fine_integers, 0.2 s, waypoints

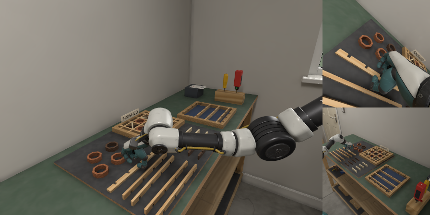R 586 -487 24, 0 -1 -100, 69 -72 0, 14, tips 17 26 106, 17 68 107, 6 43 74, -10 40 66, -21 39 60. Base. Camera 601 87 469, -19 -91 -36, -98 21 -2
58620,-48706,2398,29078,11740,-63,1438,1689,2619,10603,1732,6787,10716,627,4329,7380,-963,4000,6571,-2145,3901,5997,0,0,0

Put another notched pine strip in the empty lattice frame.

58614,-48764,1994,29069,11724,-50,1466,1697,2591,10610,1731,6797,10717,624,4334,7376,-975,3943,6603,-2119,3975,5937,-2,-12,1
